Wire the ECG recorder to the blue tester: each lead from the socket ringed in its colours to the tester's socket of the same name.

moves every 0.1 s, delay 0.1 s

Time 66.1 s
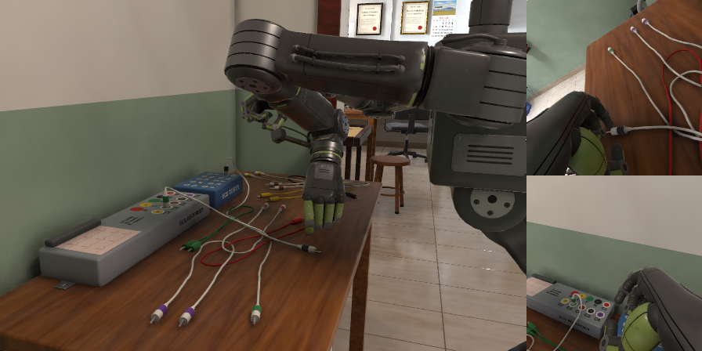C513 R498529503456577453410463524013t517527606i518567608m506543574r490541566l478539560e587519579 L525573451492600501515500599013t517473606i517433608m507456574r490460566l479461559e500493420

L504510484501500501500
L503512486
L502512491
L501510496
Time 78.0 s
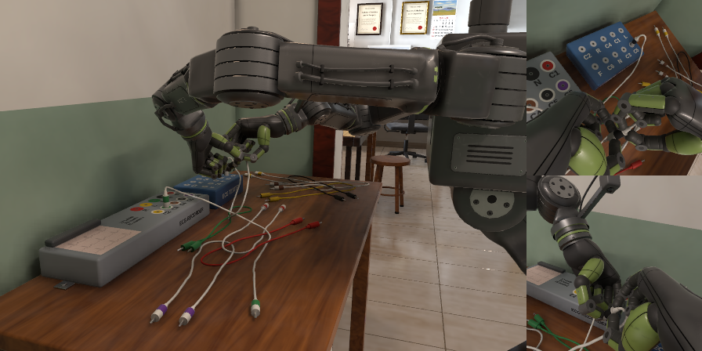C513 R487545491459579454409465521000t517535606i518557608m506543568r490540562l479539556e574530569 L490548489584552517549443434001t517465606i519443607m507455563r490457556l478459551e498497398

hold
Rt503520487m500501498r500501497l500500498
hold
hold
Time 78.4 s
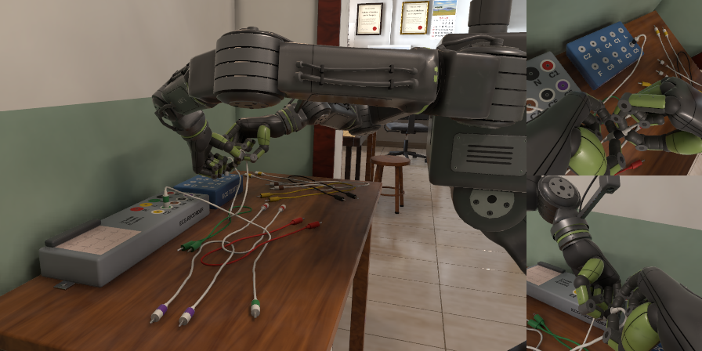C513 R487545491459579454409465522000t517535607i518557608m506544564r491540558l479539553e574530569 L490548489584552517549443434001t517465606i520443607m507455563r490457556l478459551e498497398

Rm500501498r499501499l500501499 L501499499
hold
hold
Ri504481487r500501499l500501499
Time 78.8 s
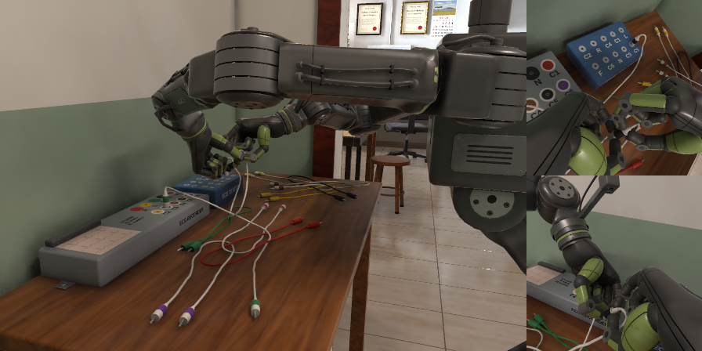C513 R487545491459579454409465521001t518535607i518557608m506545562r490541557l479541552e574530569 L490548489584552517549443434001t517465606i520443607m507455563r490457556l478459551e498497398

L501499499
hold
L501499500
hold
hold
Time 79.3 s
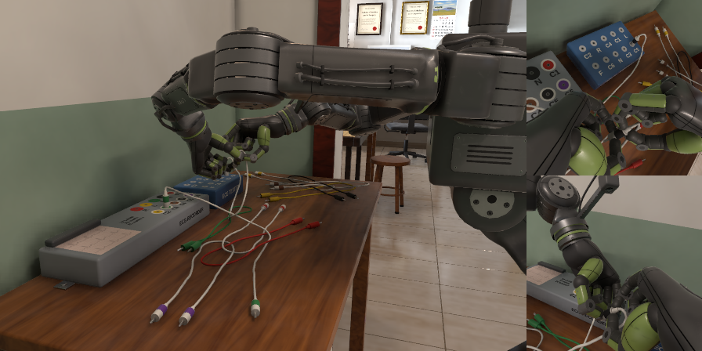C513 R487546491459579454409465521001t518535607i519557608m506545562r490542556l478541551e574530569 L490548489584552517549443434001t518465606i520443607m507455563r490457556l478459551e498497398

Lt501496499i500504498
Lt500499500i500501500
Lt500502500i500498500
Lt500504500i500496500
Lt500508501i499492500m500501502r500501502l500501501
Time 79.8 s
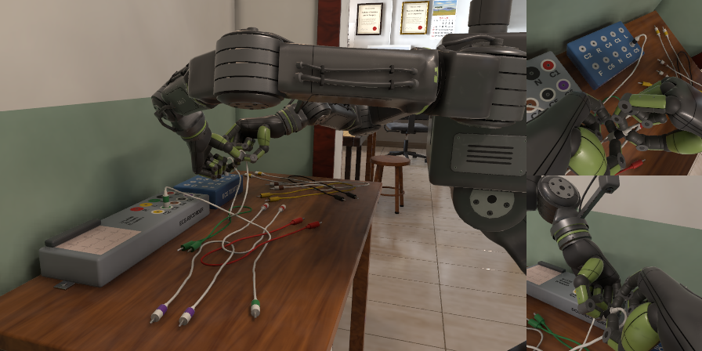C513 R487546491459579454409465521001t518535607i519557608m506545562r490542556l478541551e574530569 L490548489584552517549443434002t517466606i519442608m507455563r490457556l478459551e498497398

Lt501508501i499492500m500501506
Lt501503500i499495500m500502507r500502506l501502505
Li499498500m500501507r500501504l501501504
R501499499 Lm499500505
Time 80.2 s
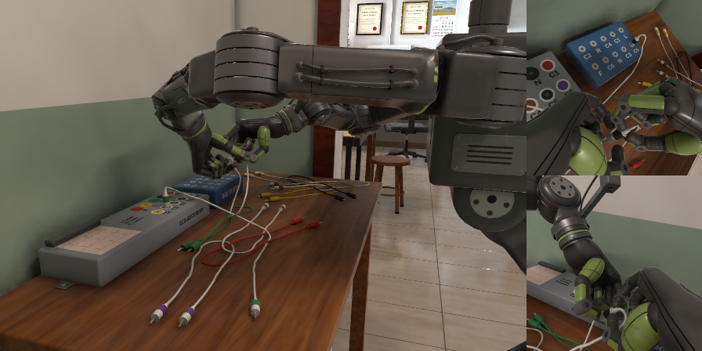C513 R487546490459579454409465521001t518535607i519557608m506545562r490542556l478541551e574530569 L490548489584552517549443434014t518474607i518434607m507457568r490459559l478460553e498497398

Lm499499504r500500502l500500502
L500498499
L498496499r500500502l500500502
L495494497r500500502l500500502
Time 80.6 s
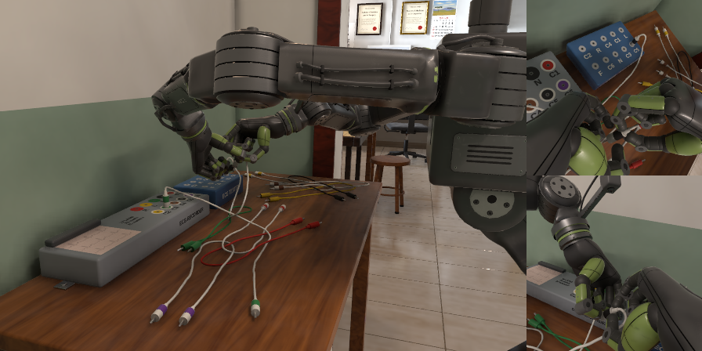C513 R487546490459579454409465521001t518535607i519557608m506545562r490542556l478541551e574530569 L490548489584552516549443434013t518473606i518433607m506457574r490459563l478461557e498497398

L489492493499500501500r500500502
R499498500502499499500 L486488483498500504500
R495497499504498498500 L490485471498500510500r500501501l501500501
R489494498508497497500 L497483458497499517500e509472457
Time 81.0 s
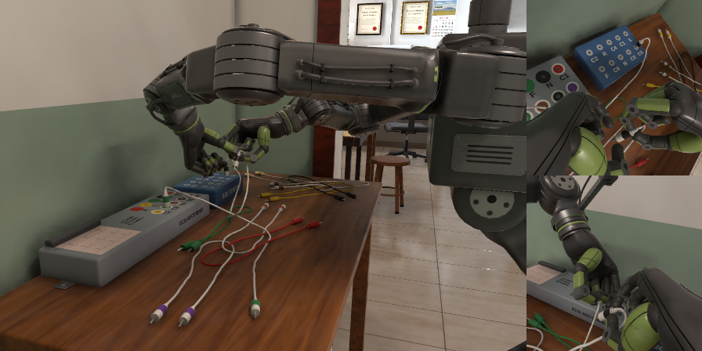C513 R487546490460579454409465521001t518535607i519557608m506545562r490542556l478541551e574530569 L485545486583554516550443435013t518473606i518433607m506456574r490459565l478461559e498496397

R483491497514495494500 L507481447495499523500
R476488496519492492500 L515480440494499526500
R470488496523491491500 L518480437494499528500
R466492496524490490500 L519481437493500528500e541479437
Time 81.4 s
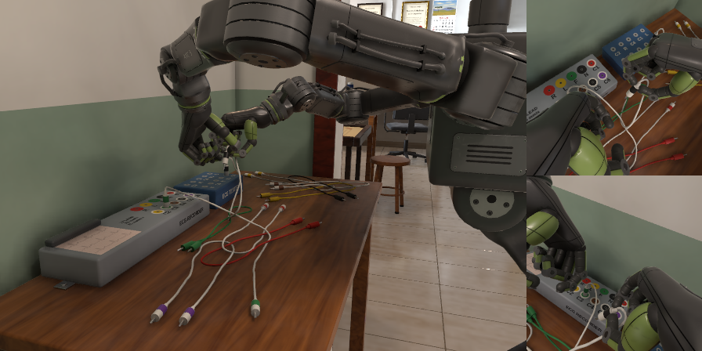C513 R480543490469590468405470507001t518535607i519557608m506545562r490542556l478541551e563520566 L486539464561578513567458439013t518473606i518433607m506456574r490460566l479461560e506482374

R464498496524490490500 L520482438493500528500
R464505497522491491500 L520483441493499527500
R468513498519493492500 L518485446493499525500
R475520499515494495500 L515489457494500520500
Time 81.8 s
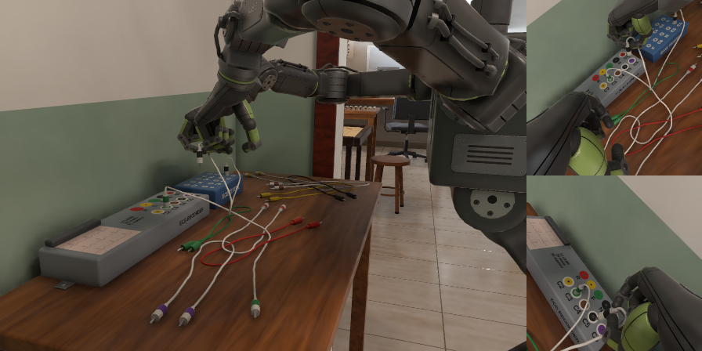C513 R465543489486599498402486485001t518535607i519557608m506545562r490542556l478541551e548506551 L492532437523597506581484443013t518473606i518433607m506456574r490460566l479461560e525479347

R484524500510496497500 L510492471495500513500
R491524501505498499500e493505487 L506495485497500507500
R497521502e497506494 L503498495e506503496
R500516502
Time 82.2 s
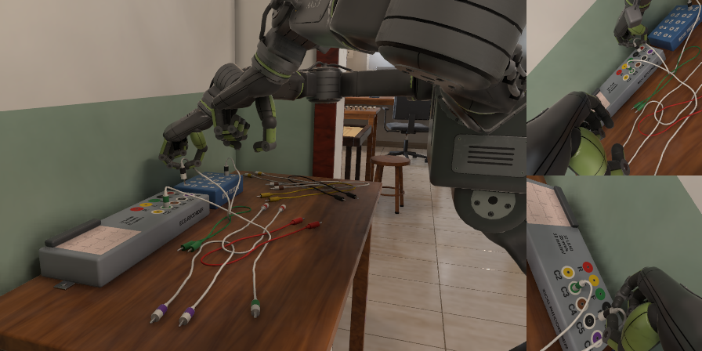C513 R457553489492599513403495477001t518535607i519557608m506545562r490542556l478541551e542506541 L496529423501600501583500444013t518473606i518433607m506456574r490460566l479461560e536488336

R501509500500500501500 L501498500499500500500
R502506500
hold
R501500500
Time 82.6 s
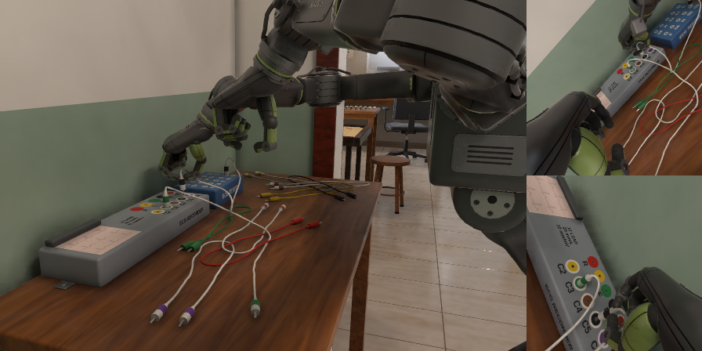C513 R457558489492599514403495477001t518535607i519557608m506545562r490542556l478541551e542509541 L496529423500600500583500444013t518473606i518433607m506456574r490460566l479461560e537487335

hold
hold
hold
R502499501
R503498502 L501499502
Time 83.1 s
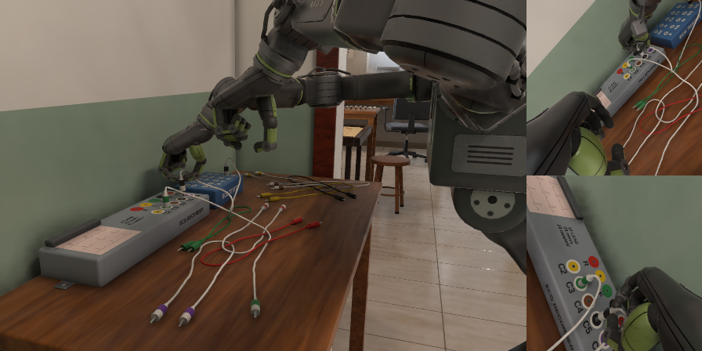C513 R457558489492599514403495477001t518535607i519557608m506545562r490542556l478541551e542509541 L496529423500600500583499444013t518473606i518433607m506456574r490460566l479461560e537487335

hold
hold
R501499501
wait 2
R500500502499500502500
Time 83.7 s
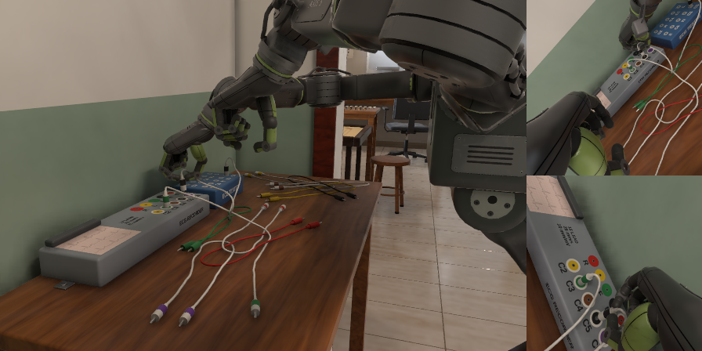C513 R457558490492599514403495477001t518535607i519557608m506545562r490542556l478541551e542509541 L496529423500600500583499444013t518473606i518433607m506456574r490460566l479461560e537487336

R500500504498500505500
R500501505497500507500
R500502505497500508500
R500504503498500506500
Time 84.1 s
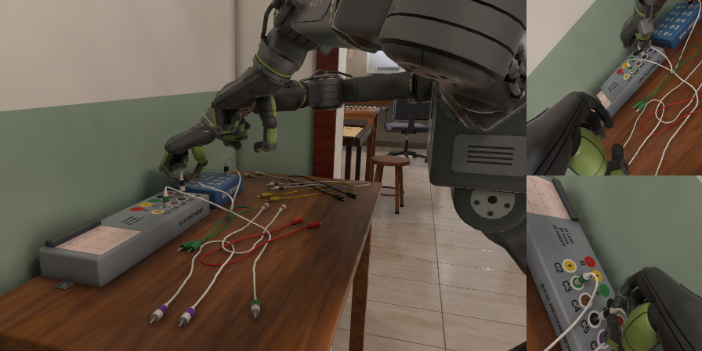C513 R456559491484598511404487477001t518535607i519557608m506545562r490542556l478541551e543511544 L496529423500600500583499444013t518473606i518433607m506456574r490460566l479461560e537487336

R501505501
R501504500
R501503500
hold
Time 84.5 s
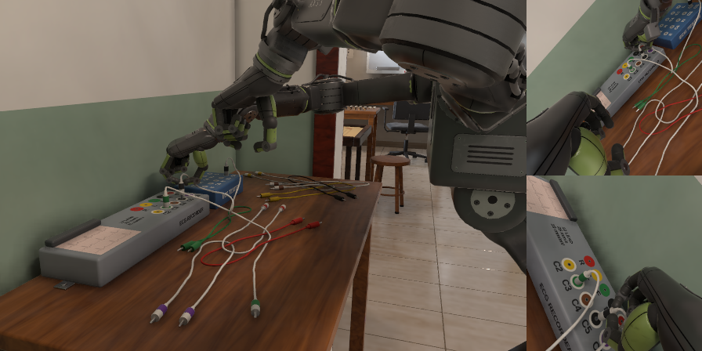C513 R456561491481598509404483477001t518535607i519557608m506545562r490542556l478541551e545513546 L496529423500600500583499444013t518473606i518433607m506456574r490460566l479461560e537487335

hold
R501501501
R501504501
R501506501
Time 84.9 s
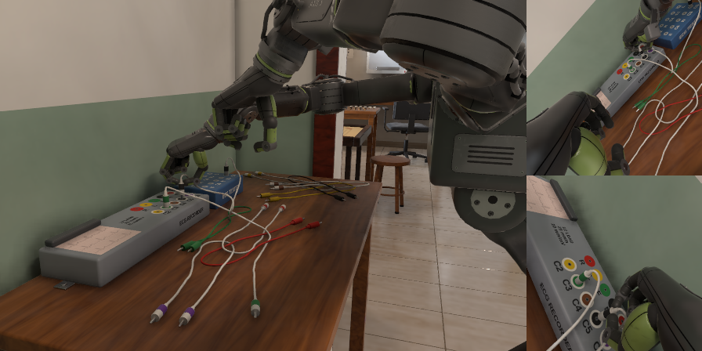C513 R456561491480598509404483477001t518535607i519557608m506545562r490542556l478541551e545514546 L496529423500600500583499444013t518473606i518433607m506456574r490460566l479461560e537487336

R502509501
R501510500
R502510501
R502512501
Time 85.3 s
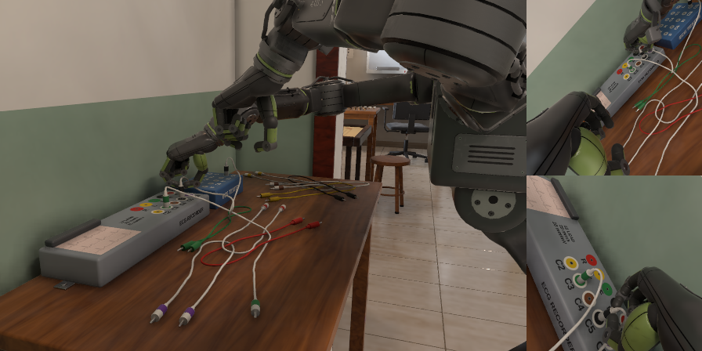C513 R456562491480598509404482477001t518535607i519557608m506545562r490542556l478541551e545515545 L496529423500600500583500444013t518473606i518433607m506456574r490460566l479461560e537487336

R501515502
R501517502
R502516501
R502518501
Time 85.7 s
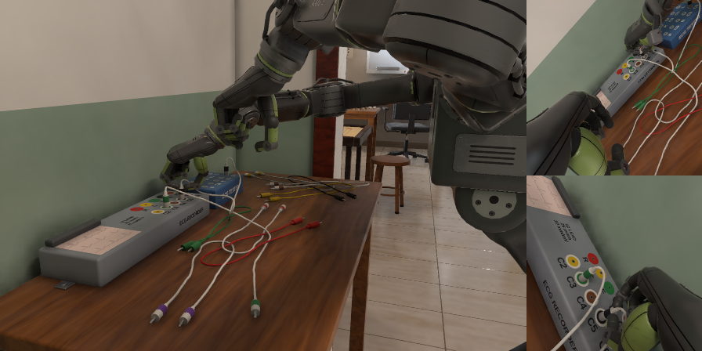C513 R456564491479597509404482477001t518535606i519557607m506545562r490542556l478541551e545516545 L496529423500600500583500444013t518473606i518433607m506456574r490460566l479461560e537487336

hold
R501518501 L499500501
hold
hold
R501510501t502520489i504480489r500501500 L495505497500497500500
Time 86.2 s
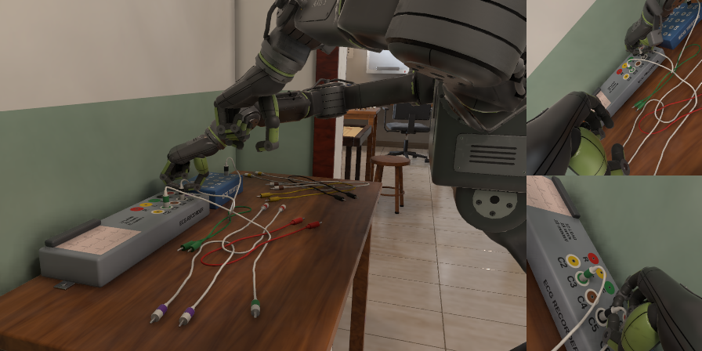C513 R456564491479597509404481477001t518535605i519558607m506545562r490542556l478541551e545516545 L497529423500600500583500444013t518473606i518433607m506456574r490460566l479461560e537487335

R501503501t502514499i501487499m500499503r500500501l500500501 L490511491501494499500
R501502501t500493514i498508514m500499506r500499506l501497503 L484519481501488499500
Rt497473518i496526517m500497508r500498505l501497506 L481526472502482499500
Rt498471514i496536514m500500509r500498507l501498507 L481533463502478499500
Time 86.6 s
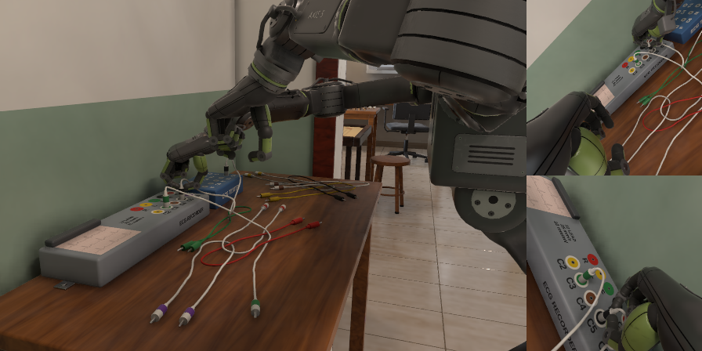C513 R456563491480598509404482477000t517534611i518556611m506544565r490542558l478541552e545515545 L493533418501600501588499452013t518473606i518433607m506456574r490460566l479461560e539491334

Rt498469505i499525504r500499505 L482536456502475500500
Rt499473501m500502506r500500504 L486539454502474500500
R503505502t501472499i501502500m500501503 L489541457502476500500
R504506502t500475497m500500501 L491542466502481501500
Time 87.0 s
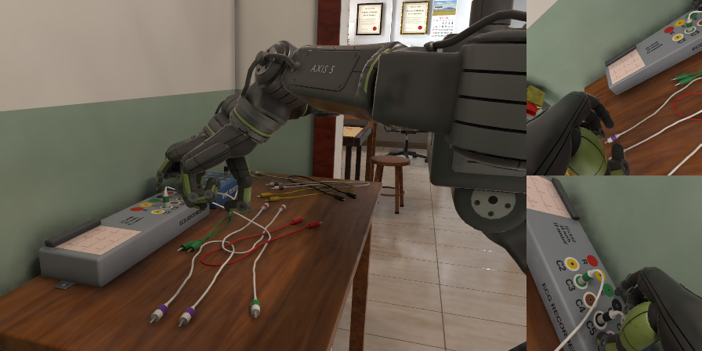C513 R455563490480598509404483477040t515512625i515590625m506544574r490540565l479539559e545515545 L484549400501600506599499486013t518473606i518433607m506456574r490460566l479461560e548503328

R504505501t501479497m500500499 L493541475501486501500e509503496
R504503500t502485497 L496536485500491500500e501497499
R503499499t502494498 L498528493500495500500e496497500
R503493498t502501499 L500518497500498501500e496498500
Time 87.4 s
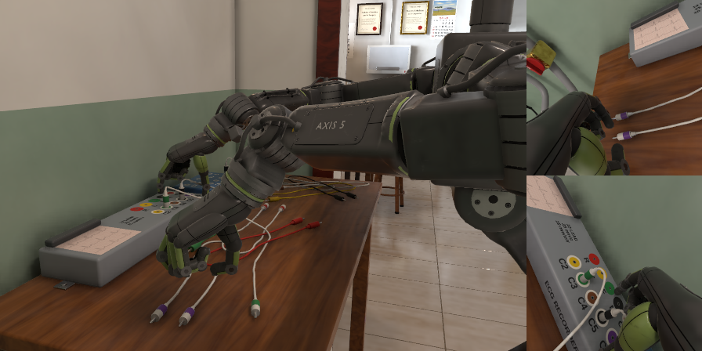C513 R456563491481598510404484477063t514489623i515591625m506544575r490540566l479539559e545515545 L481567389500600509600499508013t518473606i518433607m506456574r490460566l479461560e552505327

R504488496t501506500m500499500 L501510499
R505485495t500509501 L502504501
R506483496t499511502
R506481495t499509502 L501499501
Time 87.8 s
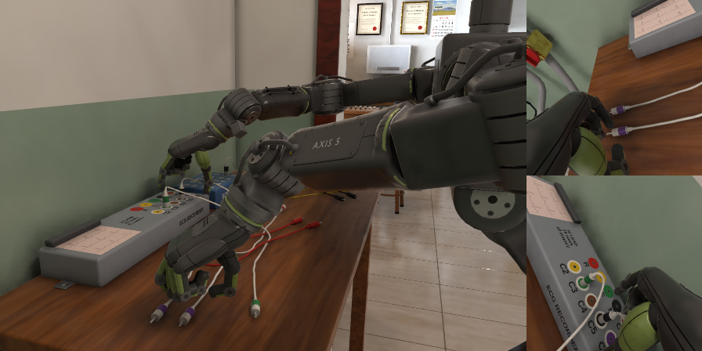C513 R457560489481598510404483477058t516494622i515591625m506543575r490540566l479539559e545514545 L480573388499600509599500510013t518473606i518433607m506456574r490460566l479461560e551505327

R507480495t499506501
R507479494
R507479494t500502499i500496496e498487499
R508479494499500500500t501507494i500488482e498487499
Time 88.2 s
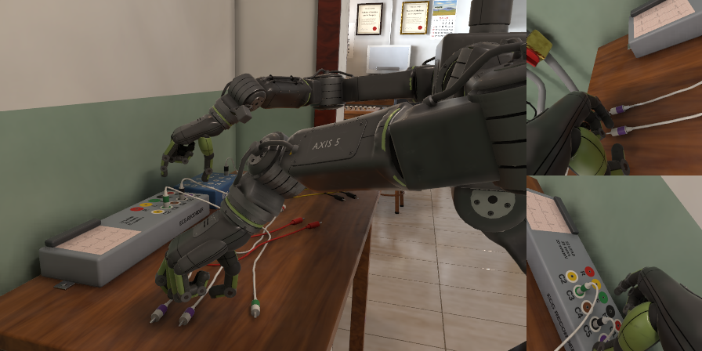C513 R460552487481598509404483477049t515503624i515591625m506543575r490540566l479539559e544510546 L480573388499600509600500510013t518473606i518433607m506456574r490460566l479461560e551505327

R510478493498501500500t501512485i500489483e499489500
R514479492494502501500t500511484i501491488e501494503
R519480490490504503500t501510488i502490497
R526482487484507505500t501510495i501489500
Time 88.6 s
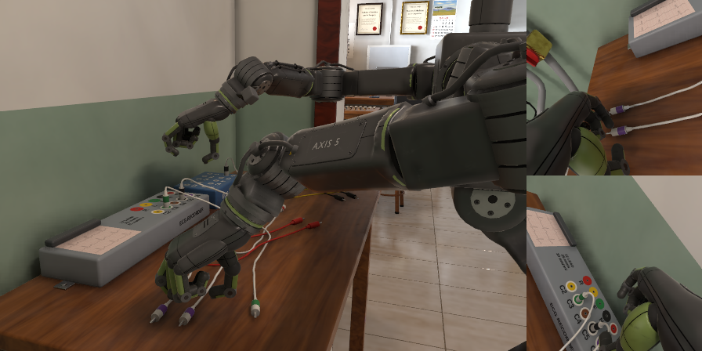C513 R464543483480598506404482480030t516515611i516577608m506543575r490540566l479539559e545506547 L480573388499600509600500510013t518473606i518433607m506456574r490460566l479461560e551505327

R532484483478509507500i501495500
R536484481474510508500t500503500i500497500
R537485481473510508500
R534487482475509507500e510526505
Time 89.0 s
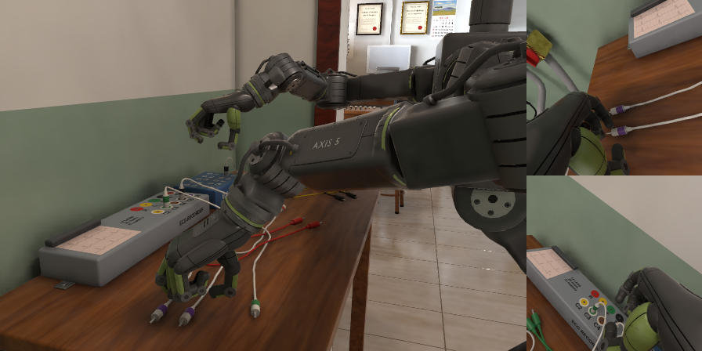C513 R476536475470593480405469499016t517524606i517568608m506543575r490540566l479539559e550512553 L480573388499600509600500510013t518473606i518433607m506456574r490460566l479461560e551504327

R529489484479508506500t500503500e507523502
R521492488485506505500t501504500e504518499
R514495492490504503500t501503499i501496499m500500499r500500499
R507497497t500502500i500499500r499500500
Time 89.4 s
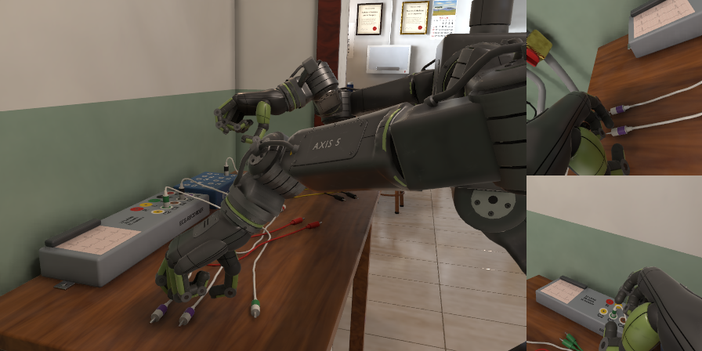C513 R488531467458580457409463521014t517526607i517567608m506543575r490540566l479539559e553522554 L481573388499600509600500510013t518473606i518433607m506456574r490460566l479461560e551505327

R503499500498500500500t500503499i501496499r500500499
Rt500500501i500502500r500500501
Rt500499500m500500501
hold
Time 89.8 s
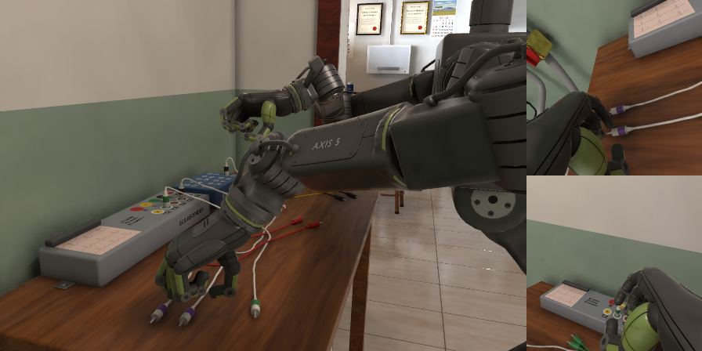C513 R489530466456577454410464524010t517529606i518564607m506543574r490540566l479539559e554524554 L480573388499600509600500510013t518473606i518433607m506456574r490460566l479461560e551505327

L498501499500499500500
L495504497500497500500
L491507495500495500500
L490509495500495500500
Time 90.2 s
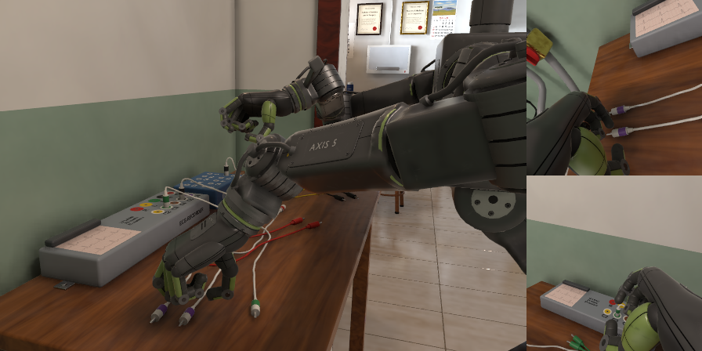C513 R489530466457577454410464524013t517527606i518567607m506543575r490540566l479539559e554524554 L479574388499600509599500512013t518473606i518433607m506456574r490460566l479461560e550504328

L492511496500496500500
L495511497499497501500
L498508499499498501500
L500506500
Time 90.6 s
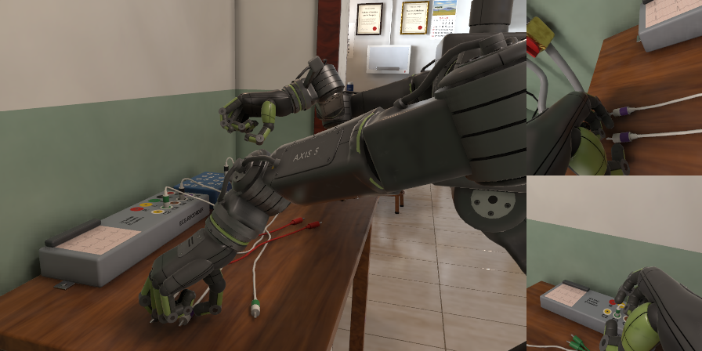C513 R489530466457577454410464524013t517527606i518567607m506543575r490540566l479539559e554524554 L475579386499600508598500518013t518473606i518433607m506456574r490460566l479461560e545504329

hold
L501500500
hold
hold
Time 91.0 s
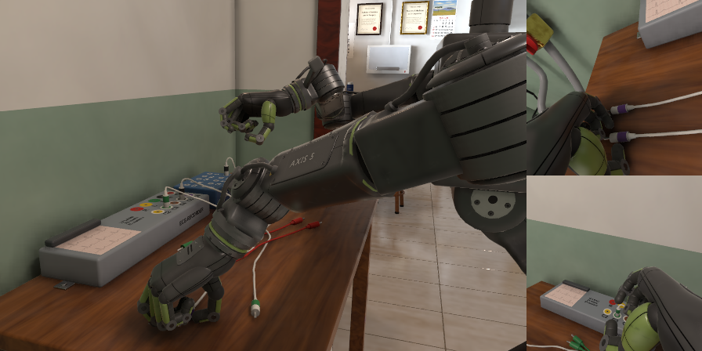C513 R489530466457577454410464524013t517527606i518567607m506543575r490540566l479539559e554524554 L475581386498600508598500519013t518473606i518433607m506456574r490460566l479461560e544503330

hold
hold
L501499501
L501500501
